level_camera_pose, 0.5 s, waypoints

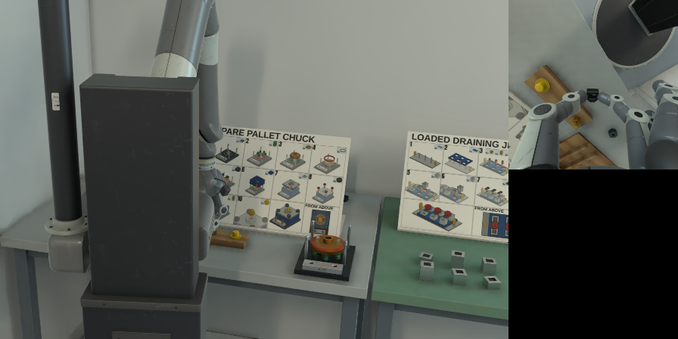R -115 752 1606, -1 100 -2, -78 -2 -62, 18, tips 0 -23 176, 30 107 170, 0 18 178, -30 109 169. Base. Camera 1575, 1 34 94, 100 -3 0
R471688652499600498422498438018t500500500i500500500m500500500r500500500 B500500500

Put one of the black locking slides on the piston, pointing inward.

R500681652500600500403500522003t500504499i500498501m500493498r500496502
